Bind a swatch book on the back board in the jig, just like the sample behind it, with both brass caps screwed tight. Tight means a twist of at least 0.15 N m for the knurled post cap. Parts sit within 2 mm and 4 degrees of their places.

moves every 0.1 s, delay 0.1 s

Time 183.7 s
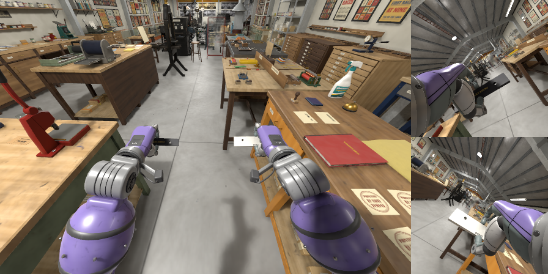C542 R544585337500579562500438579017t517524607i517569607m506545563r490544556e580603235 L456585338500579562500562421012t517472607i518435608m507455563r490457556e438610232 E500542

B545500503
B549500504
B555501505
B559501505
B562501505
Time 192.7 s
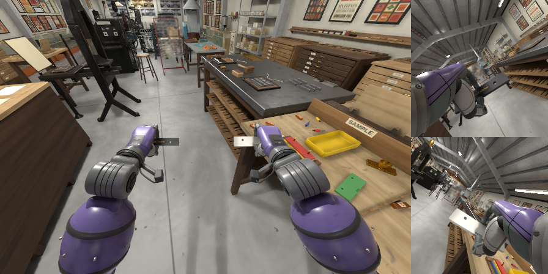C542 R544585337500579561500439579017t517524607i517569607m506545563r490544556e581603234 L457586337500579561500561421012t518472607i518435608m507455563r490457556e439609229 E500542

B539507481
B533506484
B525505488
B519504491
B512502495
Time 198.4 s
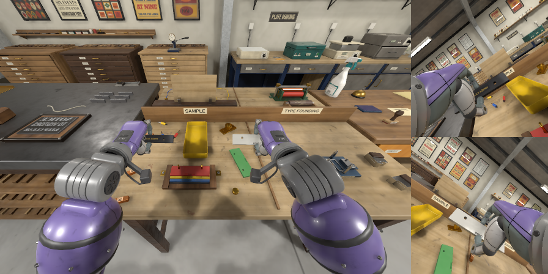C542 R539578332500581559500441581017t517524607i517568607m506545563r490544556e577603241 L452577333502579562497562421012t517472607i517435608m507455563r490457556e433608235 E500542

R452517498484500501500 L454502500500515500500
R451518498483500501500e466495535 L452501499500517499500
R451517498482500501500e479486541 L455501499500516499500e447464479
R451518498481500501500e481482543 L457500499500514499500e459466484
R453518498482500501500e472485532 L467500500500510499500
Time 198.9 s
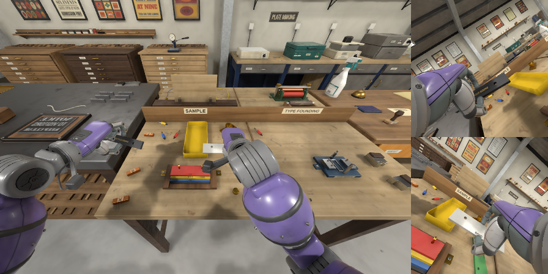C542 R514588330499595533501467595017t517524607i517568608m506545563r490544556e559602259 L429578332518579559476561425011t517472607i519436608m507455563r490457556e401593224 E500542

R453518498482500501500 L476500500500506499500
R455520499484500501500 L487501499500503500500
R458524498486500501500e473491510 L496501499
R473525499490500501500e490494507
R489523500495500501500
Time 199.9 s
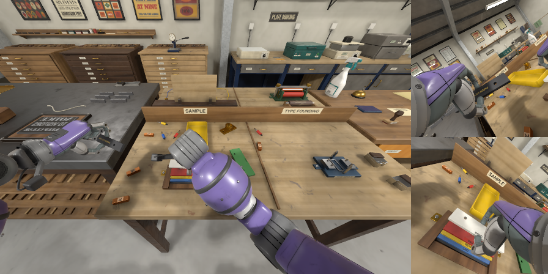C542 R485607328498600497501503600017t517524607i517568608m506545563r490544556e541596269 L418578332524579557468562428011t517472607i519436608m507455563r490457556e394585221 E500542

R501505501500497499500
R501505501500498499500
R500504500
R500504500
R500503500
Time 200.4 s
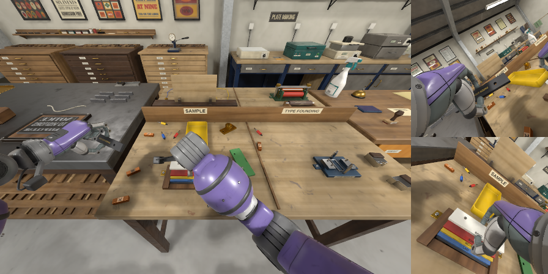C542 R486609328499600497499503600017t517524607i517568608m506545563r490544556e542597269 L418578332524579557468562428011t517472607i519436608m507455563r490457556e394585221 E500542

R500502500
hold
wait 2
R500501500
R500502500
R500504500
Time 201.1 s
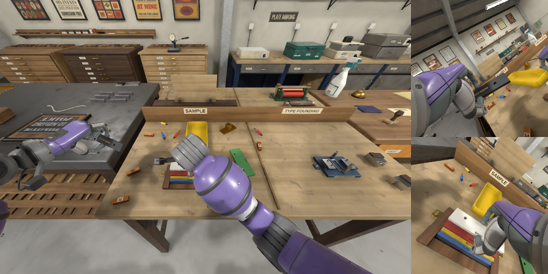C542 R486610328499600497499503600017t517524607i517568608m506545563r490544556e542597268 L418578332524579557468562428011t517472607i519436608m507455563r490457556e394585221 E500542

R500504500
R500503500
hold
hold
Rt500514495
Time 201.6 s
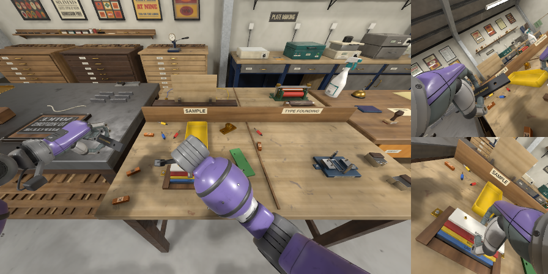C542 R486611328499600497499503600017t517524607i517568608m506545563r490544556e542598268 L418578332524579557468562428011t517472607i519436608m507455563r490457556e394585221 E500542

hold
R500503500
R500506500
R500507500
R500507500
Lt502486495
hold
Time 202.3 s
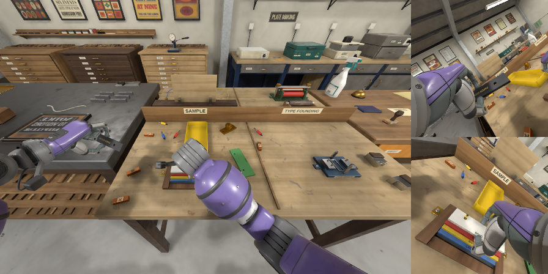C542 R486614328499600497499503600017t517524607i517568607m506545563r490544556e543598266 L418578332524579557468562428011t517472607i519436608m507455563r490457556e394585221 E500542

hold
Rt500507498i501492498 Lt501488495i501513493
R500500500t500501500i500499500
Rt500499500i500501500 Lt501489495i502511494
Rt500498500i500502500 Lt500490495i502511494
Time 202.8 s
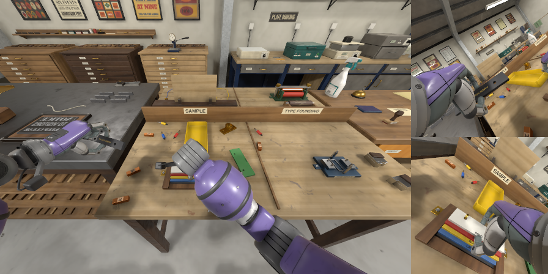C542 R486614328499600497499503600018t517524607i517568608m506545563r490544556e543598266 L418578332524579557468562428012t519472607i518436608m507455563r490457556e394585221 E500542

R500499500t500497500i500502500 Lt500490496
R500497500t500497500i500503500 Li502510495
R500494500t499495500i499506500m500499504r500498504
R500491500m500500506r500497506 L501500500499502500500t500491496
R500489500m500500506r500497507 L509503500498507500500
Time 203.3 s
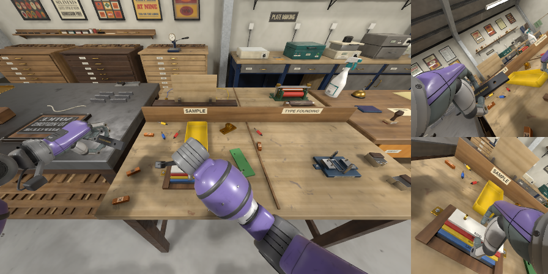C542 R486613328499600497499503600024t517519607i517573608m506544564r490543557e543598267 L418578332524579557468562428012t519472607i518436608m507455563r490457556e394585221 E500542

R500487500m500500506r500499505 L517506500497514501500
R501482500501500500500m500499505r500500504 L524508501496521503500
R505476501502499500500 L528508501495527504500
R517473501505497500500e519491513 L527508500495529504500
R531472501507496500500m500500501e543487518 L526507500495530505500
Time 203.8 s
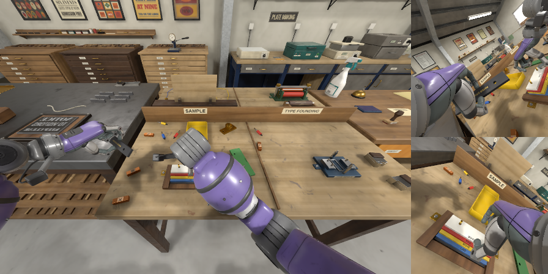C542 R487604328498600499498501600028t516517607i516576608m506543573r490540565e541596270 L428582332537583541445555438012t519472607i518436608m507455563r490457556e390581230 E500542

R543478501509495500500e556489510 L527507501496531506500
R548486501509494501500e557496493 L525506501496530506500
R551489501510493501500e557498481 L525506501497530507500
R551490502511493501500e557497474 L524506501498530507500
R551490502512493502500e554498466 L524507501499530507500
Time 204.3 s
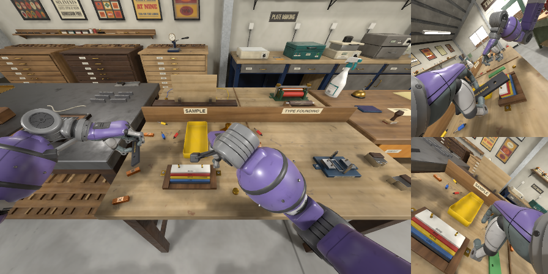C542 R509593329497599516488484598028t516517607i516576608m506543574r490540566e569592270 L443586331542590511413544476012t519472607i518436608m507455563r490457556e393576254 E500542

R550490501512493502500e552495460 L525506501500530507500
R550490501512493502500e553487457 L524506500500530508500
R552490502512493503500e554479452 L525506500501530508500e526483538
R551491502511493503500 L525506500502530507500e521477533
R551490501512493503500 L524506499503530507500e521473531
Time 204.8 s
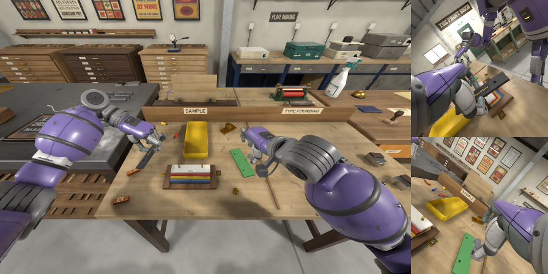C542 R537587331489593536476462589028t516517607i516576608m506543574r490540566e599586248 L456590330529595490409531529012t519472607i518436608m507455563r490457556e407570277 E500542

R550490502511493504500 L524507498504530507500e523474528
R550489502510494504500 L526507498505530506500e526475526
R550490502509494503500 L527508499505530505500e529476524
R546490502508495503500e520452476 L527507498505529504500e531476521
R536491502506497503500e512463485 L528508497506530504500e533477519
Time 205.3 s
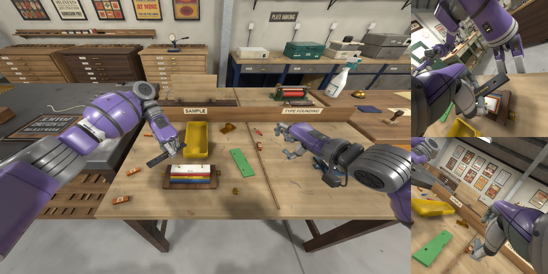C542 R564581332479583551468444577028t516517607i516576608m506543574r490540566e620561225 L469594330510598486438517576012t519472607i518436608m507455563r490457556e421556293 E500542

R524495502504498502500e507471494 L528509497507529503500t499491496e532480515
R513498501e504482498 L528514498507529503500e534481513
Re501495499 L525517498507527502500e532484510
R501500500 L517520498505520501500e523494505
L508519498503513500500e513502501
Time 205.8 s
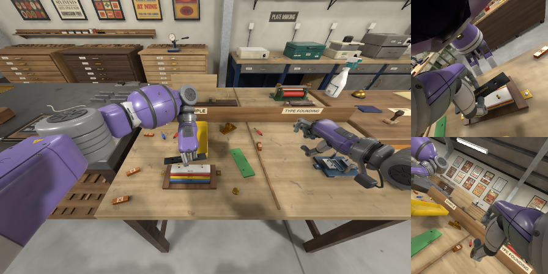C542 R576578333474579556467439572028t516517607i516576608m506543574r490540566e624547221 L483601329499600496487504599012t518472607i518436608m507455563r490457556e439545301 E500542

L502512499
hold
L500500500500500500500
L500500500
L500501500
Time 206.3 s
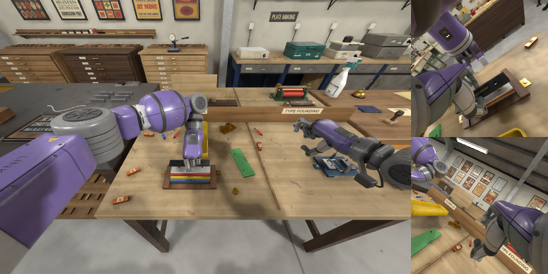C542 R576578333474579556467439572028t516517607i516576608m506543574r490540566e624548221 L485606328499600499499501600012t518472607i518436608m507455563r490457556e443546301 E500542

L501503500501501499500
L501505501501502498500
L501505501
L501505500
L500504500
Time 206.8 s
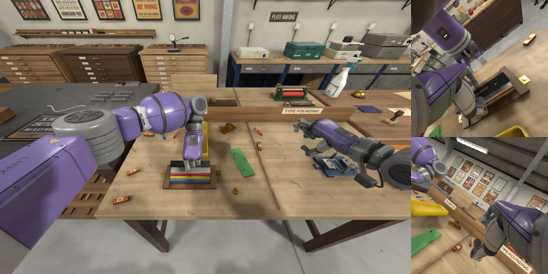C542 R576578333474579556467439572028t516517607i516576608m506543574r490540566e624548221 L486608329500600500501500600012t518472607i518436608m507455563r490457556e443547301 E500542

L500503500
L500502500
hold
hold
hold
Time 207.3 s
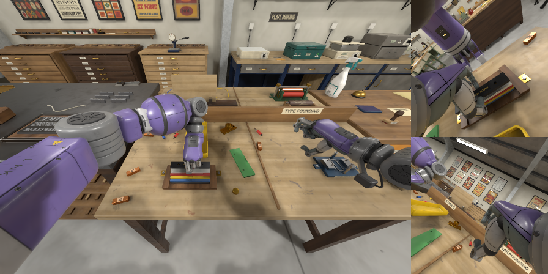C542 R576578333474579556467439572028t516517607i516576608m506543574r490540566e624548221 L486609329500600500501500600012t518472607i518436608m507455563r490457556e443548301 E500542

L500500500
L500502500
L500504500
L500505500
L500505500
L500505500
hold
